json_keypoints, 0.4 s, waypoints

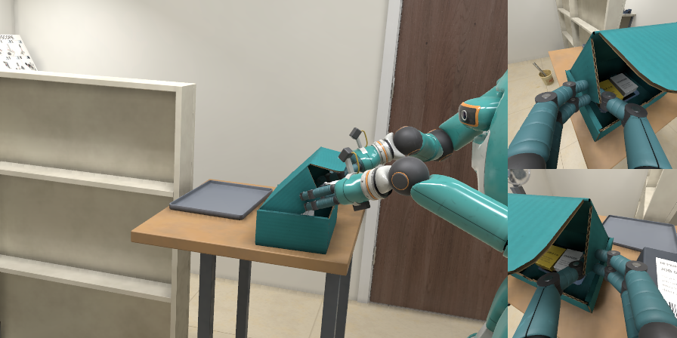R 493 97 113, 78 46 -42, 50 -86 0, 1, tips 0 -9 145, 12 11 147, -12 7 146. L 462 309 116, 84 -36 -41, -39 -92 1, 3, tips 0 9 146, 12 -14 148, -12 -9 147. Base. Camera 181 1439 447, 34 -91 -23, -93 -36 5
{"right": {"points": [399.3, 42.3, 163.2, 488.2, 106.2, 113.0, 498.7, 88.2, 113.0], "thumb": [0.0, -9.0, 145.0], "index": [11.5, 11.1, 147.5], "middle": [-11.5, 7.0, 146.1]}, "left": {"points": [361.0, 352.2, 164.9, 457.1, 298.5, 115.8, 466.2, 320.2, 115.5], "thumb": [0.0, 9.3, 145.5], "index": [11.5, -13.5, 147.6], "middle": [-11.5, -9.1, 146.5]}, "base": [0.0, 0.0, 0.000]}

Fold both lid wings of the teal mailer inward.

{"right": {"points": [399.9, 42.3, 160.3, 488.3, 106.0, 109.0, 498.6, 88.4, 109.0], "thumb": [0.0, -2.5, 141.9], "index": [11.5, 6.0, 146.2], "middle": [-11.5, 2.3, 143.7]}, "left": {"points": [348.4, 349.8, 170.8, 440.3, 288.6, 119.9, 455.5, 323.9, 119.4], "thumb": [0.0, 19.2, 145.6], "index": [11.5, -22.4, 147.3], "middle": [-11.5, -18.7, 146.7]}, "base": [0.6, 0.3, 0.000]}
